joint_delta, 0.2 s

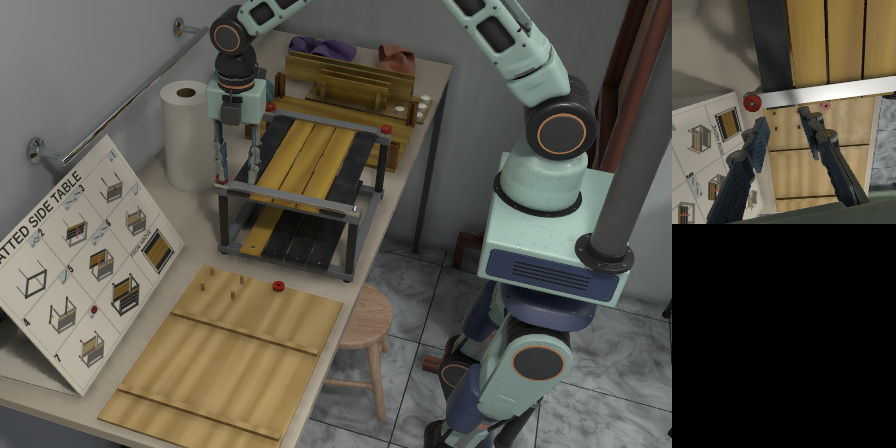R joints -7 39 -6 92 5 49 80, 569 19 233, 0 0 -100, -99 -14 0, 42. Torso joints 443. Camera 135 1094 1049, 17 -76 -63, -96 -27 7

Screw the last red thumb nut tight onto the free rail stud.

R508488521526483485429500
